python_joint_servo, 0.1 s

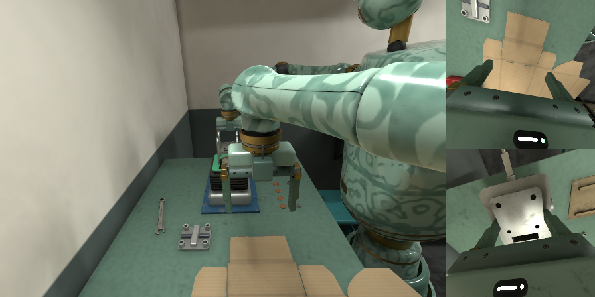R joints 106 40 -106 91 -112 93 -76, 541 -221 93, -2 1 -100, -99 -14 1, 88. L joints 132 68 -117 126 -111 103 -59, 398 299 183, 0 -1 -100, -99 -15 0, 110. Torso joints 281. Base. Camera 380 678 458, 20 -90 -38, -98 -19 -6
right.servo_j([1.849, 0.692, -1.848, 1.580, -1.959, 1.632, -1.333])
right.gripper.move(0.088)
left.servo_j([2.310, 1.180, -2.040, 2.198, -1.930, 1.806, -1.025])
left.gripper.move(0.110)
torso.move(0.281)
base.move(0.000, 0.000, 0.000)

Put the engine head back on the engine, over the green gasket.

right.servo_j([1.924, 0.675, -1.833, 1.592, -1.934, 1.705, -1.343])
right.gripper.move(0.078)
left.servo_j([2.310, 1.183, -2.041, 2.201, -1.932, 1.805, -1.025])
